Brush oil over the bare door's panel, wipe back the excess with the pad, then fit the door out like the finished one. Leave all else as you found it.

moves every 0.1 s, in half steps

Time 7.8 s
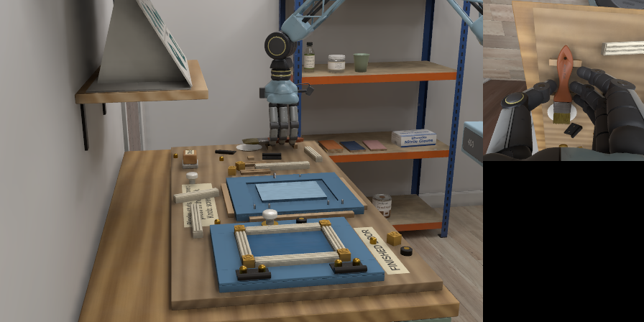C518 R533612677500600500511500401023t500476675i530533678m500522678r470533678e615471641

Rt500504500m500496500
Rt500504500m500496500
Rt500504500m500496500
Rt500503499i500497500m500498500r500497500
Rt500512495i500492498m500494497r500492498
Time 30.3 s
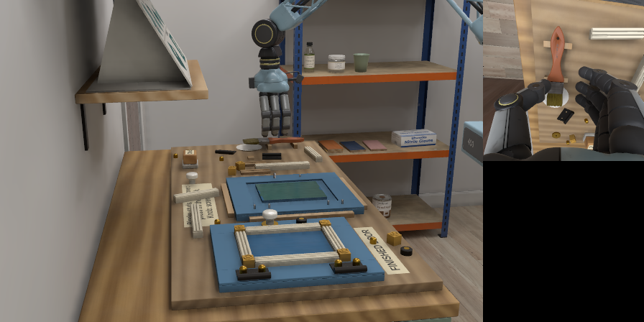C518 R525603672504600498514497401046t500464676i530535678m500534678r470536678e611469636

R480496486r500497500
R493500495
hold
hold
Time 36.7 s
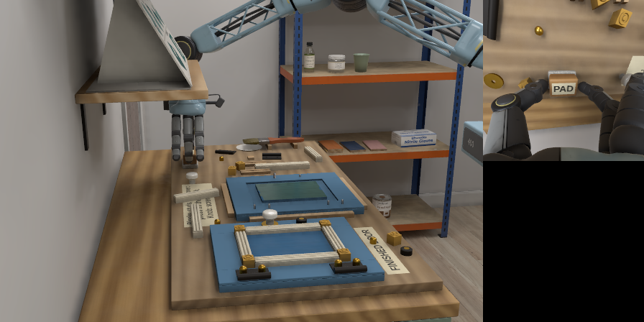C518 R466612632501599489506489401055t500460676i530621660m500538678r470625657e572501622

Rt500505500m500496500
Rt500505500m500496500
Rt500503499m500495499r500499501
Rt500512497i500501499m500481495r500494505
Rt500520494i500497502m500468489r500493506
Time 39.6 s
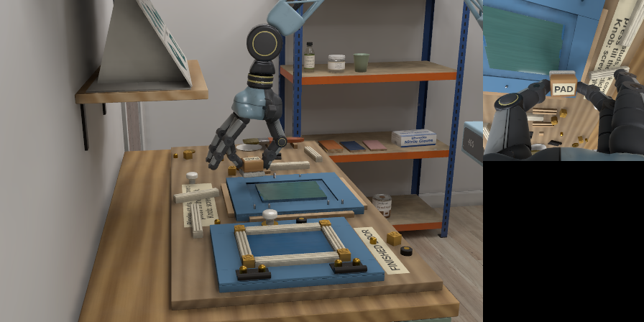C518 R509601574489599498403489480042t500466675i530600675m500531677r470594676e602454577

R527518439499518497500
R518516464500508500500
R508510484
R503504492
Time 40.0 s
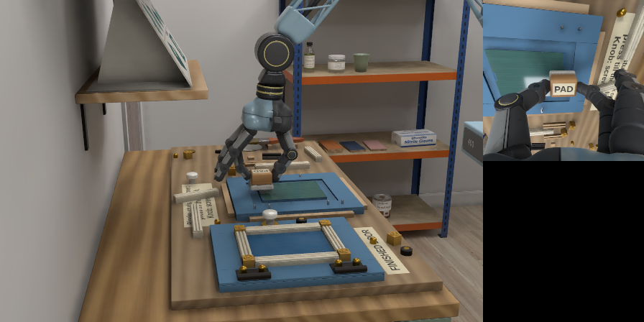C518 R513604565489599499401489489042t500466675i530600675m500531677r470594676e603454571

R500502500498500499500
hold
hold
hold
R502502501
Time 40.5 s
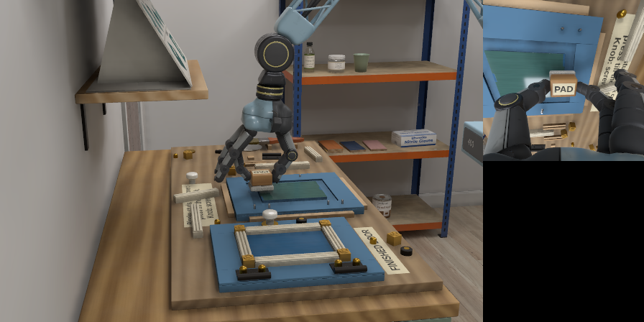C518 R513604564489599498401489489042t500466675i530600675m500531677r470594676e602454571

R502506501
R503512499
R501514496
R504512484
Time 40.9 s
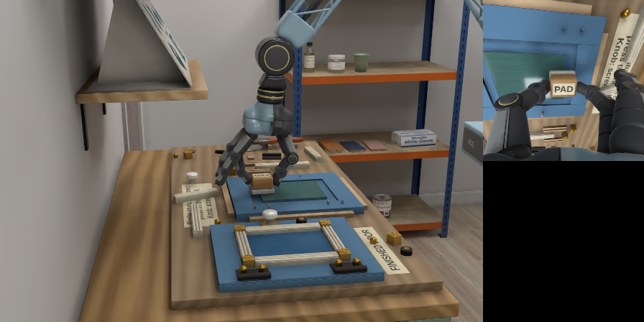C518 R514607564489599498401489489042t500466675i530600675m500531677r470594676e601455571

R507508470
R513508458
R523508455500502500500
R539508470
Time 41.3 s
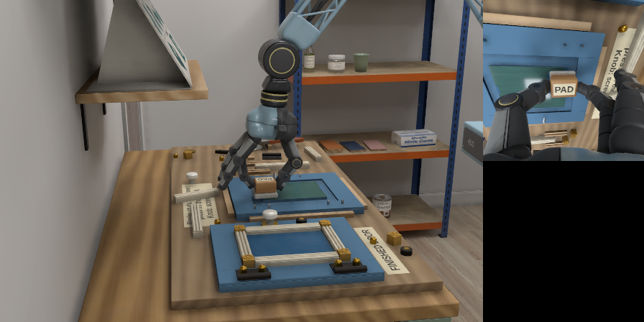C518 R516607557489599499401489489042t500467675i530600675m500532677r470594676e602454567

R554508486
R564508500
R570508507501500498500
R570508507
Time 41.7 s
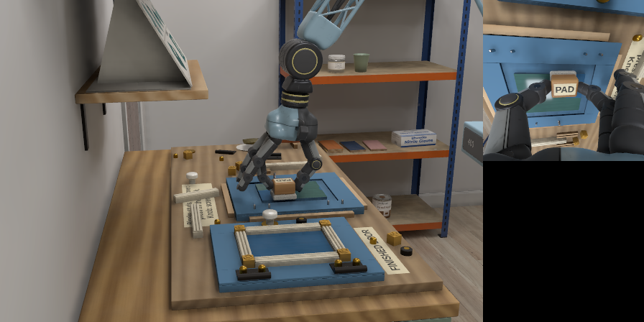C518 R528607556488599499401488489042t500468674i530600675m500533677r470594676e609450566

R570508507
R569508509
R569508510
R562508517
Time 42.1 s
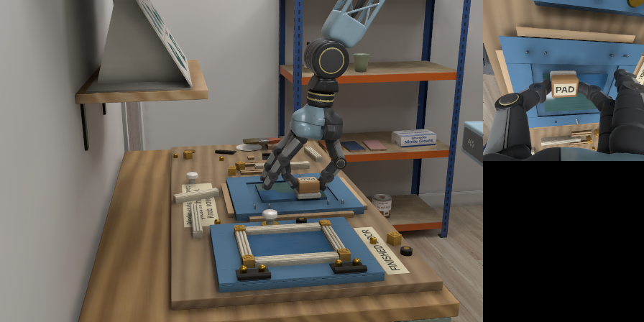C518 R542607558488599499401488489042t500468674i530600675m500533677r470594676e618445567

R550508525
R530508541
R509508557
R499508566
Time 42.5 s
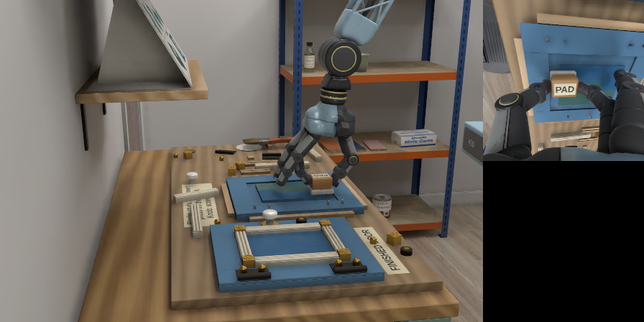C518 R548607565489599499401488489042t500468674i530600675m500533677r470594676e622443571

R492508567
R483506558
R471508543
R456508522
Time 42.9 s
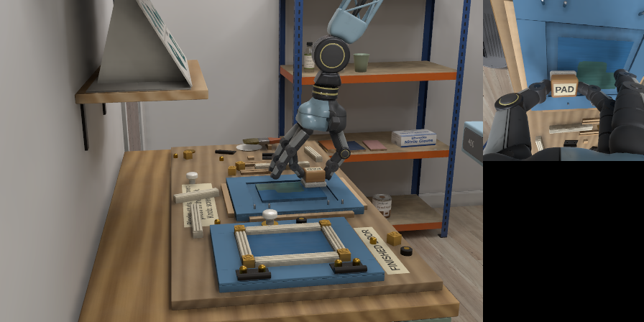C518 R545607576489599498401489489042t500467675i530600675m500532676r470594676e620445576

R440506506
R431508496
R431508491
R433508492
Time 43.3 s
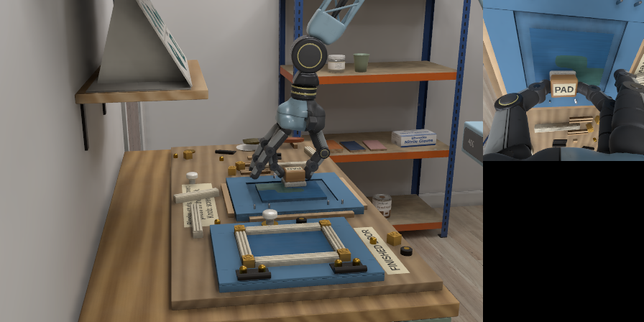C518 R532607577490599499401490489042t500467675i530599675m500532676r470594676e612448576

R431508491
R433508492
R433508490
R447508481
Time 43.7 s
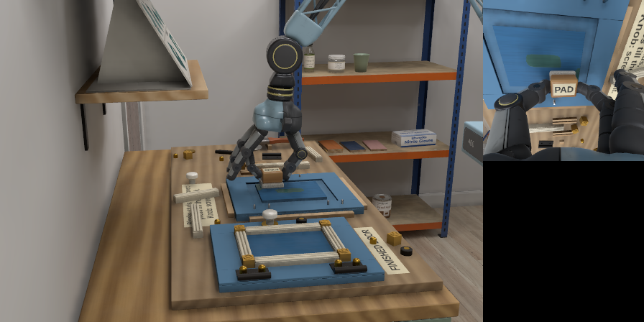C518 R518607575490599499401490490042t500467675i530599675m500532676r470594676e604453576

R463508467
R488508457
R509508452
R534508466
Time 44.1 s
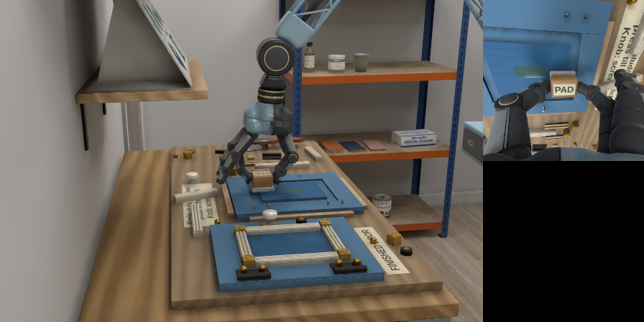C518 R515607568489599499401489490042t500467675i530599675m500532676r470594676e602454572

R553508483
R565508498
R568508506
R569508509
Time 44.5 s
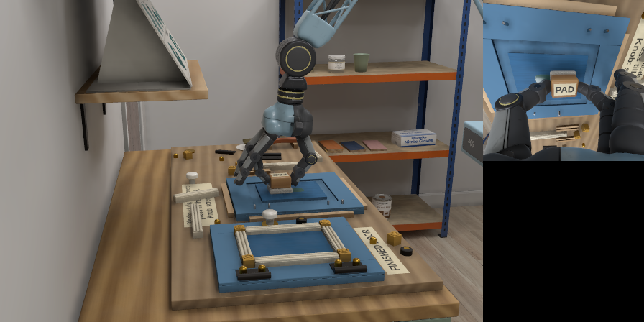C518 R526607566488599499401488490042t500468674i530599675m500533677r470594676e609450571

R569508509
R570506507
R568506506
R561500508
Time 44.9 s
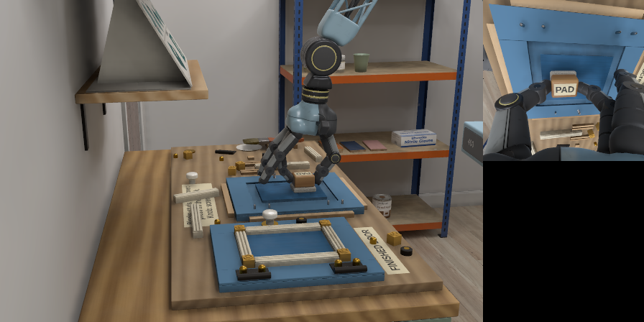C518 R540607567488599499401488489042t500468674i530599675m500533677r470594676e617446572

R551492506
R533486504
R518486502
R508492503
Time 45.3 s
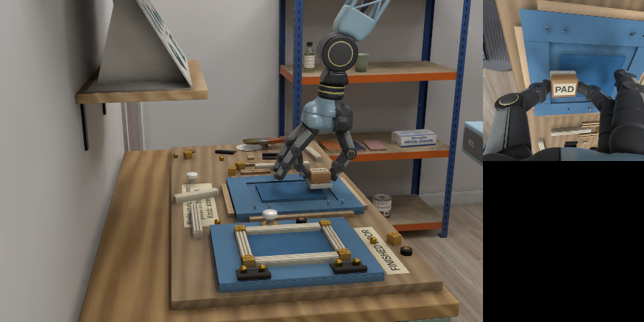C518 R548605568489599499401489489042t500467675i530599675m500533677r470594676e624443572

hold
R500500500
hold
R500498500
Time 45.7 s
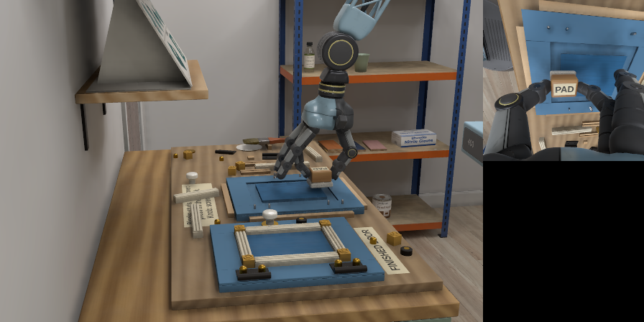C518 R548605568489599499401489490042t500467675i530599675m500533677r470594676e624442572

R494494504500498500500
R485490512
R469486527500494500500
R452482542500488500500
